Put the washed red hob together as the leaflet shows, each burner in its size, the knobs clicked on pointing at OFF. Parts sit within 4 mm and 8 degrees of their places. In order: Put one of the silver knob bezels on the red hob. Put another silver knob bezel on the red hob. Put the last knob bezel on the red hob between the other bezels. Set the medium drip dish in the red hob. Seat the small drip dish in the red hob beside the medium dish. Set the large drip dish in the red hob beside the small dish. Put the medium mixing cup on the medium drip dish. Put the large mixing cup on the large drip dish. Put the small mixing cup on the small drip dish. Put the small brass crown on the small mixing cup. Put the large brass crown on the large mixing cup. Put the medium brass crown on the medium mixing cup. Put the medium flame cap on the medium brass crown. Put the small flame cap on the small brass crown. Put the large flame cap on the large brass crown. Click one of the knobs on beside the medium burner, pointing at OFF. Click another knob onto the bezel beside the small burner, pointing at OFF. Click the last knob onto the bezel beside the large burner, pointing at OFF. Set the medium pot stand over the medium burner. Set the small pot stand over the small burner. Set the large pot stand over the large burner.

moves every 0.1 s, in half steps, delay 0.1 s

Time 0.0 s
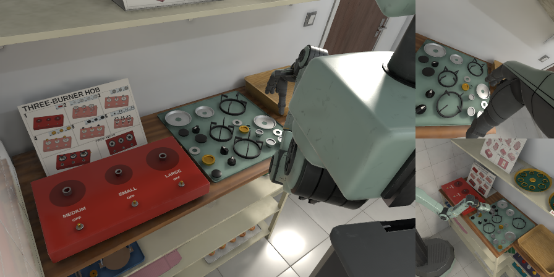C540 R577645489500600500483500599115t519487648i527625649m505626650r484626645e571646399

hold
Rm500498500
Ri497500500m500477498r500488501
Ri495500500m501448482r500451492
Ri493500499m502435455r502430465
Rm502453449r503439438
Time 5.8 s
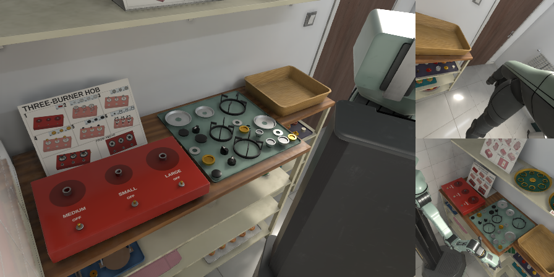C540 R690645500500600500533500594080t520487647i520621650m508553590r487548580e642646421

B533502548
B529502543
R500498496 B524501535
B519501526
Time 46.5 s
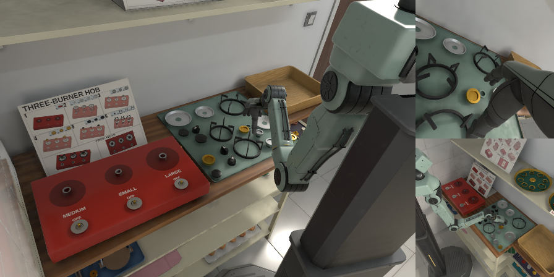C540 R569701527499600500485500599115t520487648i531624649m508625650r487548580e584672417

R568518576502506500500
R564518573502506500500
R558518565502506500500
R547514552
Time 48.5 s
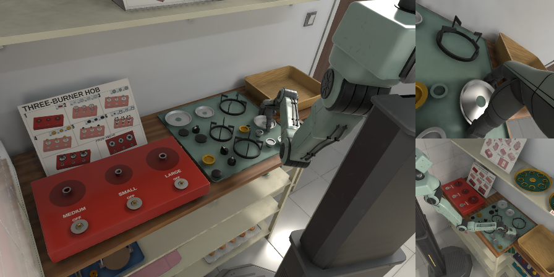C540 R593718552500600501492499600115t520487648i531624649m508625650r487548580e591664437

Rt500506501i500497501m500498500
Rt500509501i500494501m500495500
hold
Rt499501500i500501500m500495500
Rt500503501i500500501m500499500
Rt500508502i500496501m500498501r500500499
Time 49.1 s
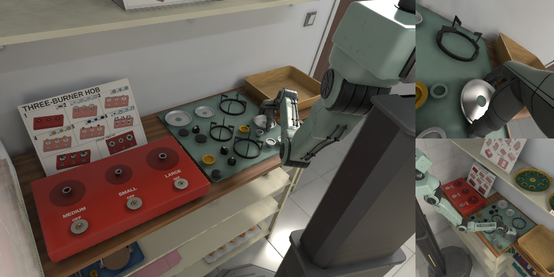C540 R593718552500600501492499600111t520492648i531623650m508622650r487548580e591664437

Rt500512502i500494501m500496500r500500497
Rt500514502i500494501m500494500r500500496
R498498500
R494480496i499494502m500494501r500500496
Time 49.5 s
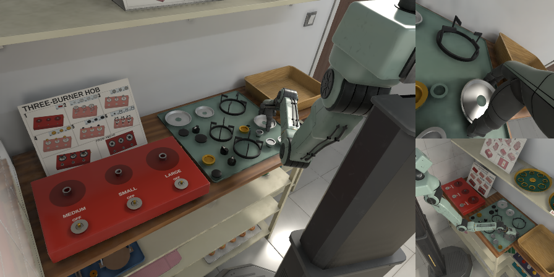C540 R593718552500600501492499600109t520494649i531622650m508622649r487548577e591664437

R487460491
R469452478500496500500i499493502r500500497
R446454461500494500500r500501497
R429458450500494500500
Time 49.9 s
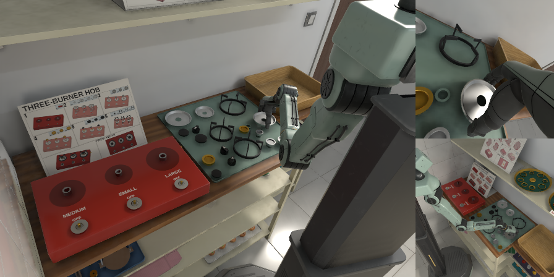C540 R589711550500600501491499600109t520494649i531623650m508622650r487548573e590665435

R421460444500492500500r500501497
R417462440498492500500
R417466440498492500500r500501497
R413474441498492502500
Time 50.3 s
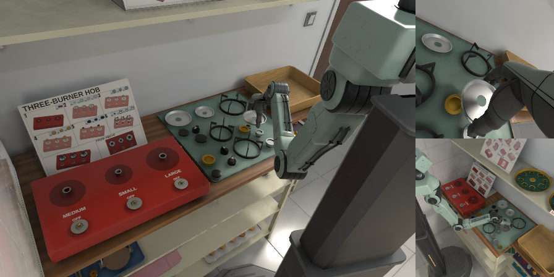C540 R572702538500600502485498599109t520494648i531622650m508622650r487550570e585669425

R413484439498492502500
R410490437498492500500r500502499
R410494437498492500500
R412496437498490502500
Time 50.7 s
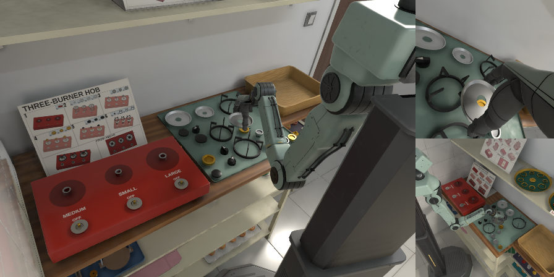C540 R553698524500600501480499598109t520494648i531622650m508622650r487551568e581672416

R412496437500490502500
R413494439500492500500
R411494439498492500500
R410496437498492502500
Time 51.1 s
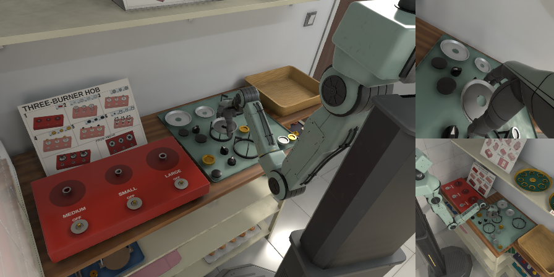C540 R533697510500600502473498596109t520494648i531622650m508622650r487552567e579673409

R412494437498490502500
R413494439498490502500
R413494439498492500500
R413494439500492500500
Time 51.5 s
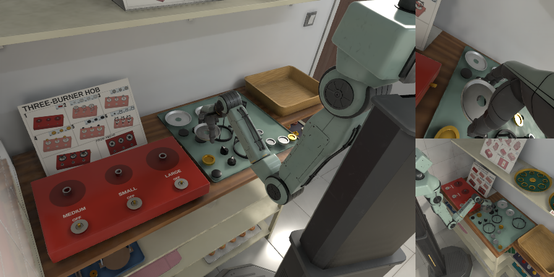C540 R513695496500600501467499594109t520494648i531622650m508622650r487552567e576673406

R413494439500492502500
R412494437498492502500
R412494437498490502500
R413496439498490500500
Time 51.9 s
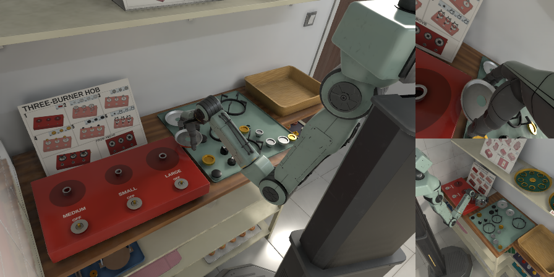C540 R494694482500600501462499592109t520494648i531622650m508622650r487552567e570673405

R413496439498492500500
R413498439500492502500
R412498437500492502500
R412498437498492502500
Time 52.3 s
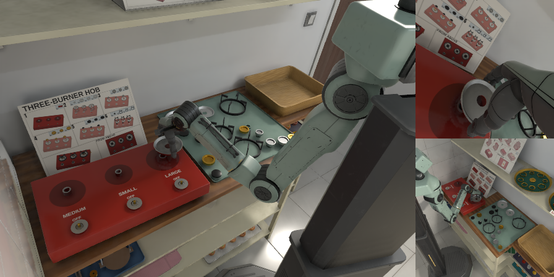C540 R474694468500600501456499590109t520494648i531622650m508622650r487552567e561671405

R413498439498492502500
R413500439500490500500
R412500437500490500500
R414498437500492502500
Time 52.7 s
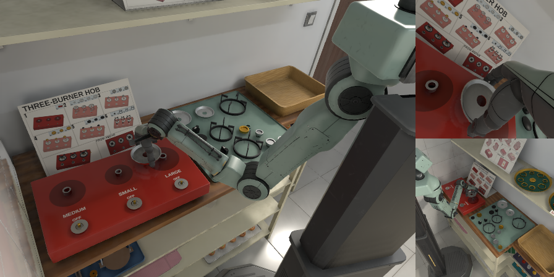C540 R454694453500600501450499587109t520494648i531622650m508622650r487552567e550667404

R414498437498492502500
R415498439498492502500
R413498439500492502500
R413500439500492502500
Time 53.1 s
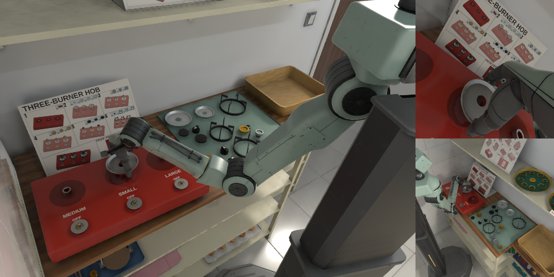C540 R435693439500600501445499583109t520494648i531622650m508622650r487552567e536661401

R412498437500492502500
R412498437500490502500
R415498439500490502500
R419498444498492502500
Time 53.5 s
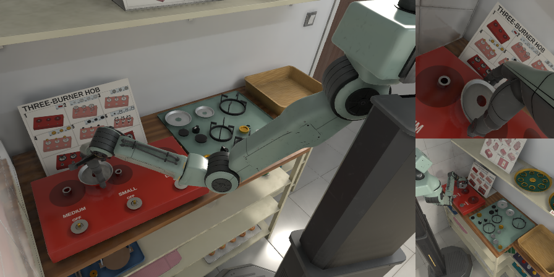C540 R415694425500600501439499580109t520494648i531622650m508622650r487552567e521651397

R427498450498494502500
R444502461500496502500
R460504472500496502500
R479502487
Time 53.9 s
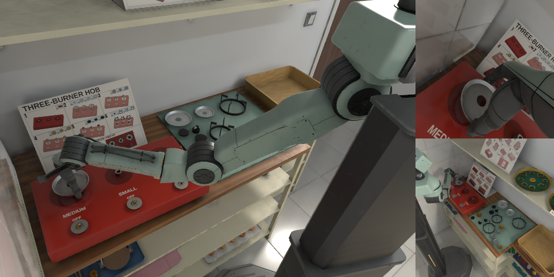C540 R399694413500600501436499577109t520494648i531622650m508622650r487552567e508638392

hold
hold
R502500502
R500502500t501512502
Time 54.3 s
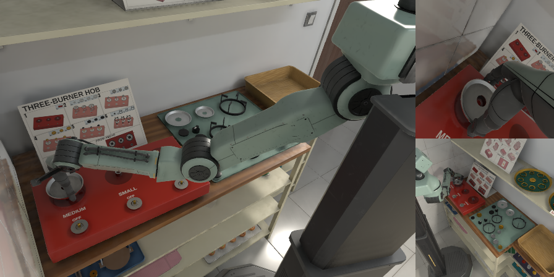C540 R396694412499600501435499576109t520494648i531622650m508622650r487552567e506635392

R500508498
R502514498
R502522500
R500526500
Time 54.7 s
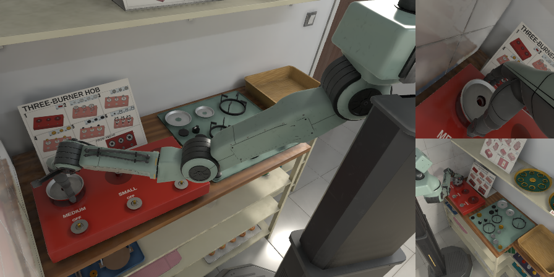C540 R396696411499600501435499576109t520493648i531622650m508622650r487552567e506635392

R500522500
R500516500
hold
hold
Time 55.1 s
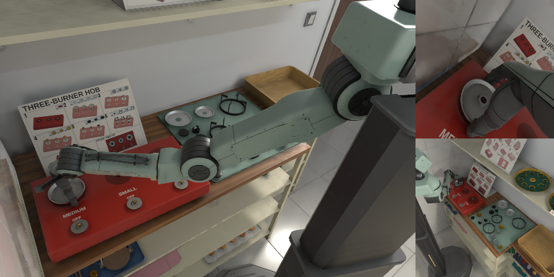C540 R396701411499600501435499576109t520493649i531622650m508621650r487552567e505635392

Rt500509501i499495501m500496500
Rt500503500i500498500m500498500
Rt500499500i500501500m500501500
hold
Rt500500501i500501500m500501500
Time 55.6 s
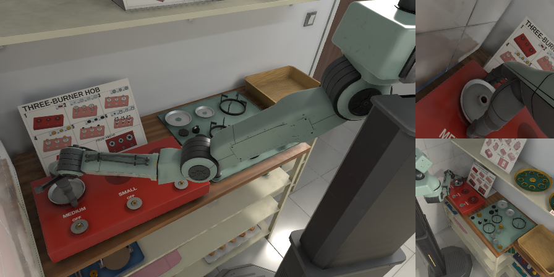C540 R396701411499600501435499576112t520492648i531623650m508622650r487552567e505635392

R502496500t500500501m500501500
R504480504t500498500i500502499m500503500
R513466509t500497499
R531472524500502500500t500497499r500498503
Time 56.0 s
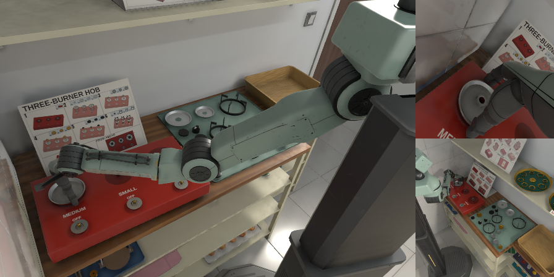C540 R397698412499600501435499576115t520490648i531624649m508624650r487552567e506636392

R552484541500504498500r500497507
R571496554500504498500i500499501r500497508
R581500562500506500500r500498508
R588504565500506500500r500499506
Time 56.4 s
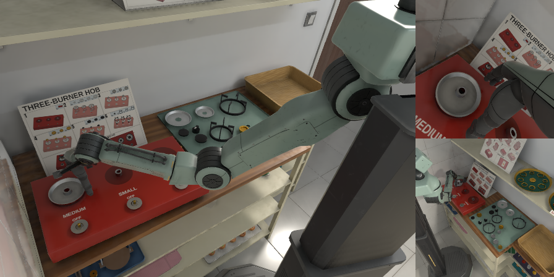C540 R409695421499600501437499578115t520488648i531625649m508625650r487549574e516646395

R588504565500506498500
R588504563500506498500
R588504563500506498500
R590504563500506498500
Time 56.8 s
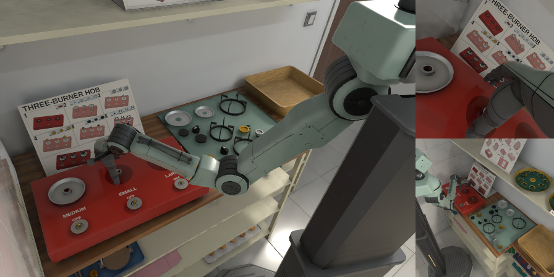C540 R429696436499600501440499580115t520488648i531624649m508625650r487548579e532658400

R590504563500506498500r500500501
R588504563500506498500
R586504563500504498500
R586504565500504498500
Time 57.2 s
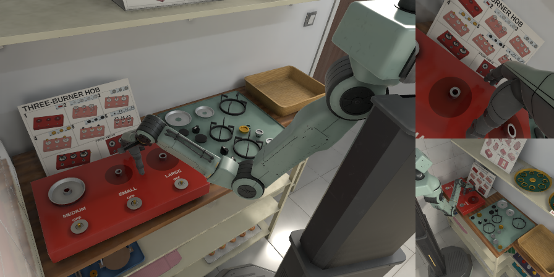C540 R448696450499600500444499583115t520488648i531624649m508625650r487548580e546666403

R584504566500506498500
R582504568500506498500
R582502568502506500500
R580502570502506500500
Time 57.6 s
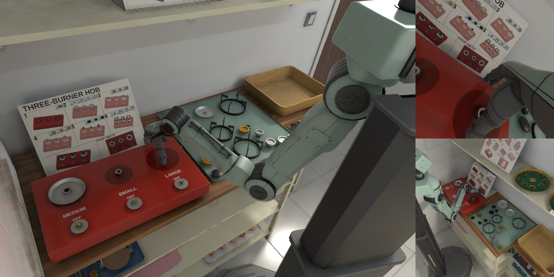C540 R467697465499600500447500585115t520488648i531624649m508625650r487548580e558670406

R578502572500506498500
R574504576500506498500
R572504580500506498500
R569504582502506500500
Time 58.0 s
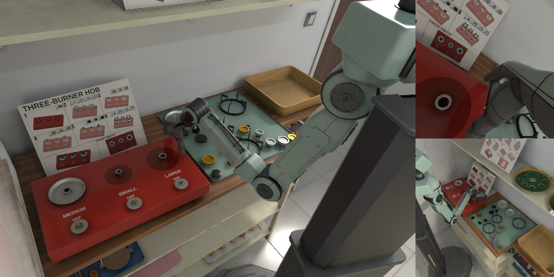C540 R484698481499600500451500587115t520488648i531624649m508625650r487548580e566671407

R565502585502506500500
R561502585500506498500
R557502589502506498500
R551502593502506500500
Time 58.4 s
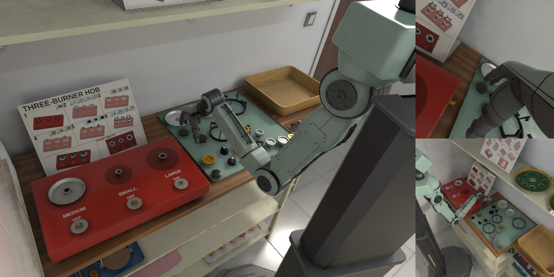C540 R499698500500600500454500589115t520488648i531624649m508625650r487548580e568671413

R547502596500506500500
R539502598502506500500
R536502600502506500500
R530502603502506500500
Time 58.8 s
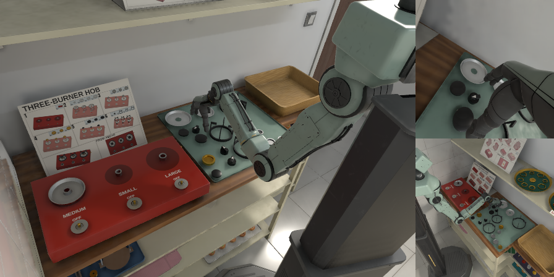C540 R509699522500600499458500591115t520488648i531624649m508625650r487548580e567668424

R524502603502506500500
R516508603502504500500
R512518604502504500500
R505524594502506500500
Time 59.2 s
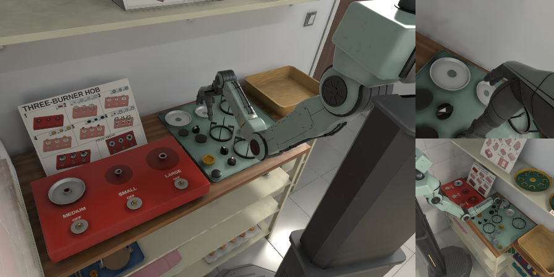C540 R514701546500600499461501592115t520488648i531624649m508625650r487548580e564660440

R500528580m500499500
R500526566
R497520550504502500500
R496512530
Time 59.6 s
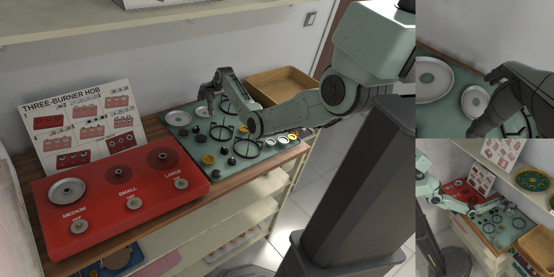C540 R515707563500600499464501593115t520488648i531624649m508625650r487548580e562649455

R497504510502502500500
hold
hold
hold
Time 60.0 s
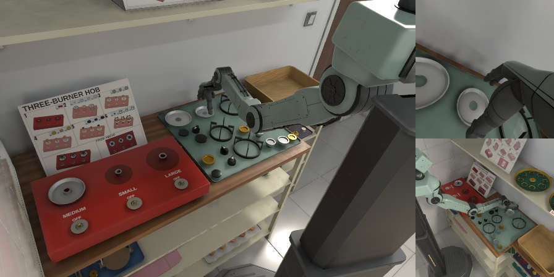C540 R514708565500600500465500594115t520488648i531624649m508625650r487548580e560646459

hold
hold
R498502500
hold
hold
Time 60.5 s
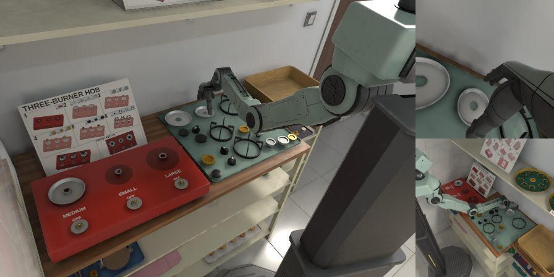C540 R514708565500600500465500594115t520488648i531624649m508625650r487548580e560646459

R500522500t500503501i500498501m500499500
R500544500t500504501
R500542498t500503501i500497500m500497500
R500528500
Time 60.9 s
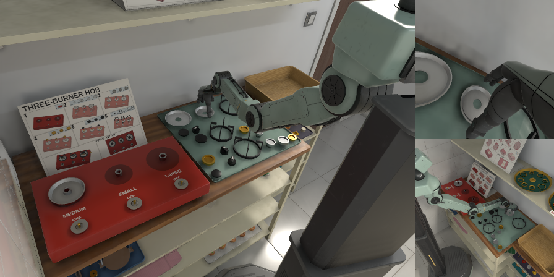C540 R514714565500600500465500594113t520491649i531622650m508624650r487548580e560645459

R500520500
R500514500
hold
hold
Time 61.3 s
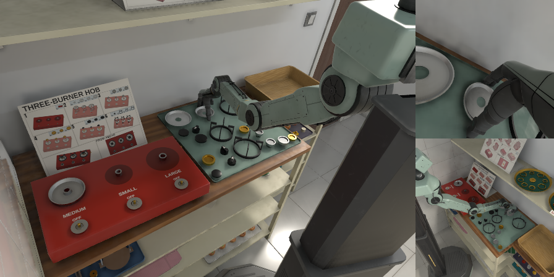C540 R514718565500600500465500594109t520491649i531616652m508622650r487548580e560644460

hold
Ri500506498
Ri500507497
R502500498i500508497
Ri500505498
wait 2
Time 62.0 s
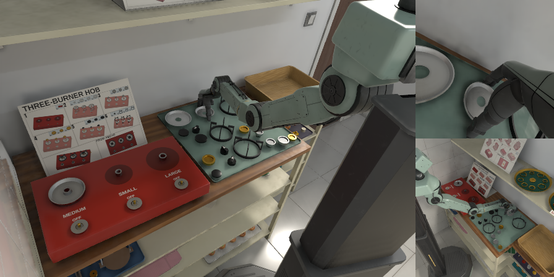C540 R514718565500600500465500594110t520491649i530618651m508622650r487548580e560645460

Rt500503500i501503498m500496500
Rt500505500i501502498m500495500
Ri501502498m500495500
Rt499504500i500503498m500495500
Rt499504500i500504498m500495500
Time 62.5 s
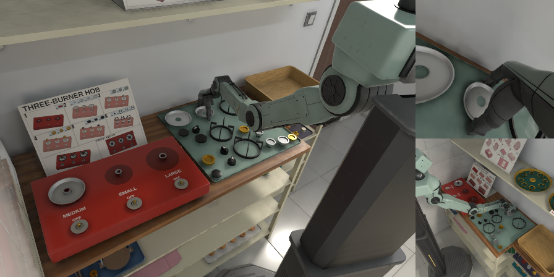C540 R514718565500600500465500594101t520496649i530615652m508617650r487548580e560645460

Rt500504500i500504498m500495500
Rt500499500i500509498m500495500
Rt500501500m500499500
Rt500505501i500505499m500498500r500500499
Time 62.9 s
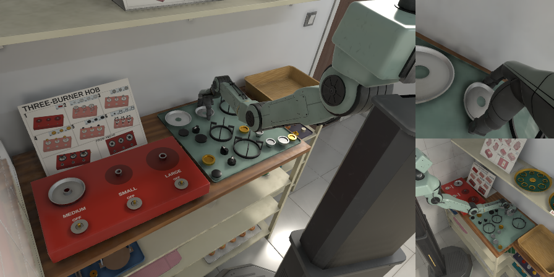C540 R514718565500600500465500594097t519498649i530616652m508613650r487548580e560645460

Rt500512501i500499500m500497500r500500496
Rt500513501i500497501m500495500
Rm500494500r500500496
R500490498i500498501m500491500r500500497
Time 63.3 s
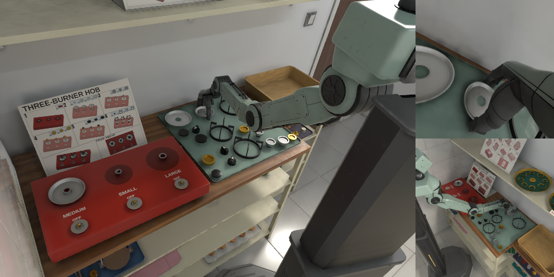C540 R514718565500600500465500594096t520501649i530619651m508614650r487548577e560645460

R501472490r500500497
R501458474r500500497
R498456456r500501497
R497458444
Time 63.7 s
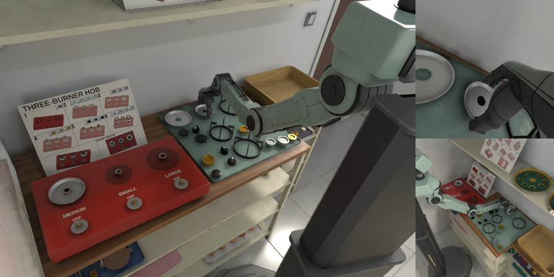C540 R514713562500600500465500594094t520502649i530617652m508614650r487548573e561649456

R494458434m501491500r500501497
R492456428
R487460417
R481468405t499509501r500501498
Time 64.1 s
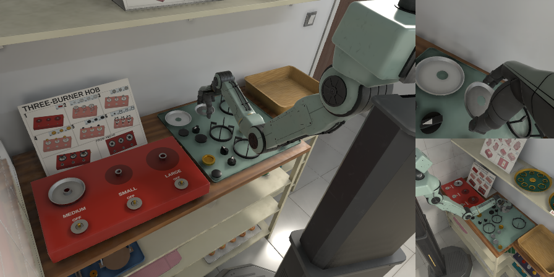C540 R513703548500600501465499594094t520502649i530617652m508614650r487549570e563658443

R474478397
R468486396
R462492398r500502499
R458494400
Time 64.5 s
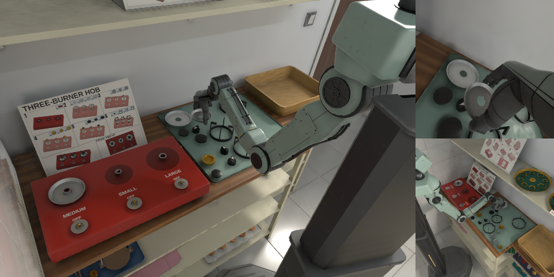C540 R508697526500600501465499594094t520502649i530617652m508614650r487550568e565666428

R452494400
R447494403
R443494405
R437494407
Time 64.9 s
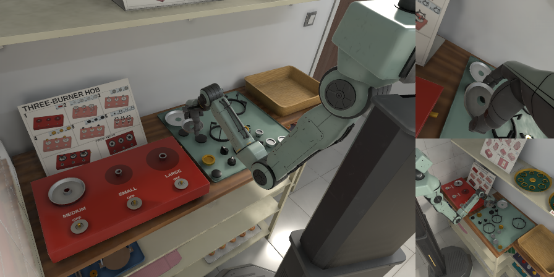C540 R498696504500600501465499594094t520502649i530617652m508614650r487552567e565670416

R435494411
R431492416
R429492418
R427494418
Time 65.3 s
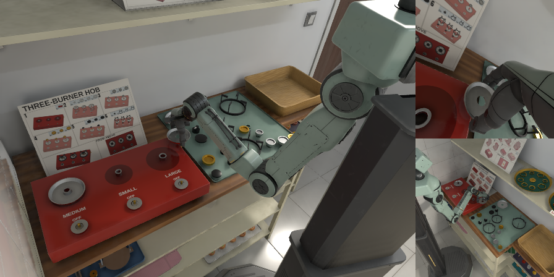C540 R484694484500600501465499594094t520502649i530617652m508614650r487552567e562670410

R426496420
R424498422
R422500424
R422500426
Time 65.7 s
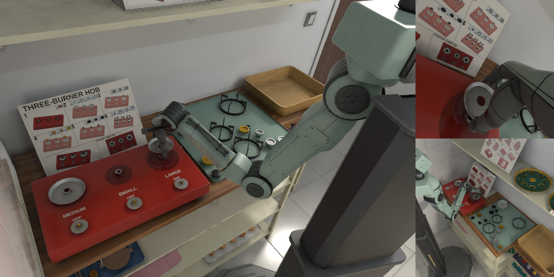C540 R467693466500600501465500594094t520502649i530617652m508614650r487552567e554668407

R422500428
R420500428
R422498430
R428498436
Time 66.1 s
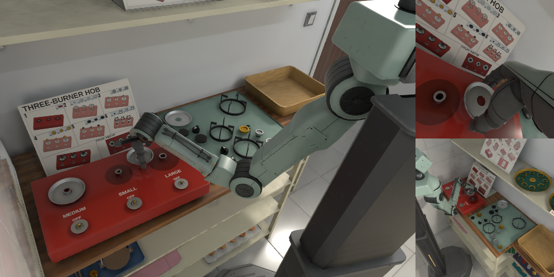C540 R449694450501600500465500594094t520502649i530617652m508614650r487552567e543664403

R441502445
R454504458
R471504476
R489500491
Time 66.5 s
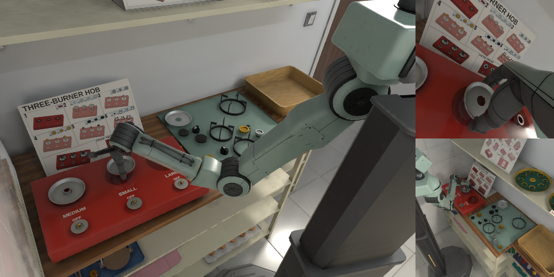C540 R435694437501600500465500594094t520502649i530617652m508614650r487552567e532659399

R500500498
hold
hold
R500508498
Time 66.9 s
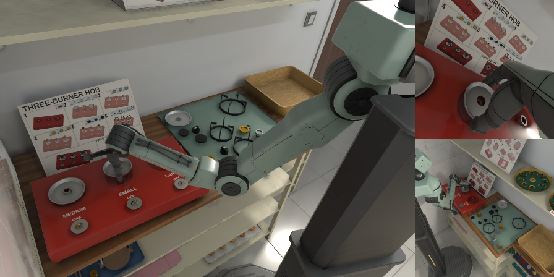C540 R434694436500600500465500594094t520502649i530617652m508614650r487552567e531658399

R500516498
R502522498
R502524500
R502522500
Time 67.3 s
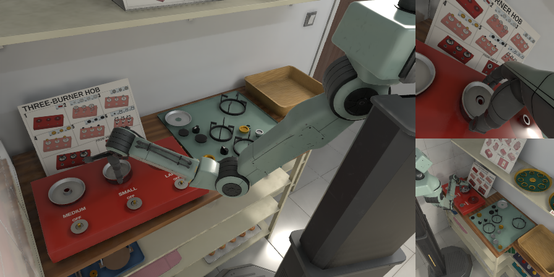C540 R434697436500600500465500594093t519502649i530617652m508613650r487552567e532659399

R500518500i500498500
Ri500496500
R500504500t501505500i500494501m500497500
Rt501506500m500497500
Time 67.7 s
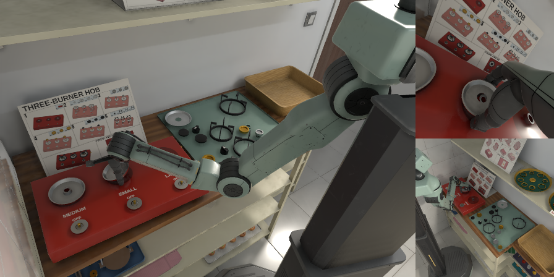C540 R434701436500600500465500594087t519506650i530617651m508607650r487552567e533659399

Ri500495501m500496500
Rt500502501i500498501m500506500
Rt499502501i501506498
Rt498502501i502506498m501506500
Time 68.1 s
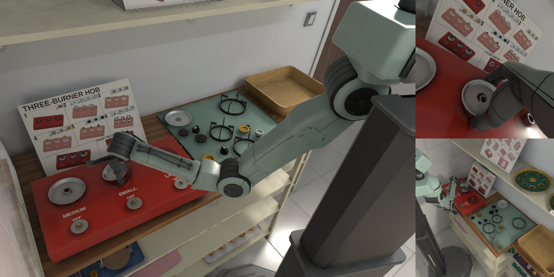C540 R434701436500600500465500594086t519507650i531617651m508607650r487552567e533659399

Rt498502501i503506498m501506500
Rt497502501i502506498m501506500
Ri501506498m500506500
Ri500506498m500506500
